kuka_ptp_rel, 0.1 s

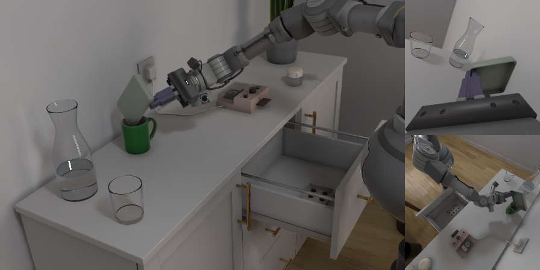R joints 36 89 51 62 41 42 13, 737 58 971, 49 84 -22, 72 -26 64, 2. Torso joints 226. Camera -45 1057 1533, 47 -75 -47, -86 -51 -5

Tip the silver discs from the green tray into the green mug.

PTP_REL {A1 0.76, A2 2.66, A3 1.66, A4 -1.08, A5 0.96, A6 2.05, A7 -1.51}
GRIP(0.0)
